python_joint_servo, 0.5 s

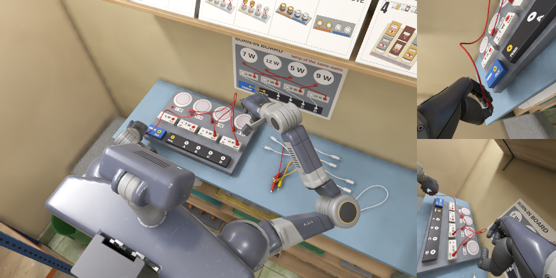R joints 34 83 -54 96 84 -75 3, 504 -33 308, 14 22 -97, 55 80 25, 13, tips 17 27 106, 18 66 107, 6 43 75, -10 40 66, -21 39 60. L joints 106 52 -97 129 19 -82 12, 361 422 77, -5 47 -88, -99 -11 0, 5, tips 15 -37 124, 24 -58 125, 6 -55 125, -10 -43 56, -22 -42 51. Torso joints 525. Base. Camera -107 -304 1202, 44 33 -83, 48 -87 -9
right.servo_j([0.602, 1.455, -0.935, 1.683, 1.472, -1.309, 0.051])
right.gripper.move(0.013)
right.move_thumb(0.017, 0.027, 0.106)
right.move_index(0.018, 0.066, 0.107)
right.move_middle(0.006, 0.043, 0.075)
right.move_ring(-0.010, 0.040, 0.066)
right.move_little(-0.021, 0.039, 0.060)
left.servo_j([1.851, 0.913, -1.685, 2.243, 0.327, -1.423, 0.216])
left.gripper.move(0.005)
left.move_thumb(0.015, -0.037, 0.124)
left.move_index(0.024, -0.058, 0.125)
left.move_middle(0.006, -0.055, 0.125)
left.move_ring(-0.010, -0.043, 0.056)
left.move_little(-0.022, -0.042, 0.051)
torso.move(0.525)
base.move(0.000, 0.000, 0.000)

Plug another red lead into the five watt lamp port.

right.servo_j([0.603, 1.452, -0.938, 1.685, 1.470, -1.307, 0.050])
right.move_index(0.017, 0.066, 0.108)
right.move_middle(0.006, 0.044, 0.074)
right.move_ring(-0.010, 0.041, 0.066)
left.servo_j([1.859, 1.540, -2.026, 2.270, 0.392, -1.080, 0.821])
left.gripper.move(0.000)
left.move_thumb(0.016, -0.049, 0.120)
left.move_index(0.023, -0.051, 0.123)
left.move_middle(0.006, -0.051, 0.123)
left.move_little(-0.021, -0.041, 0.051)
torso.move(0.527)
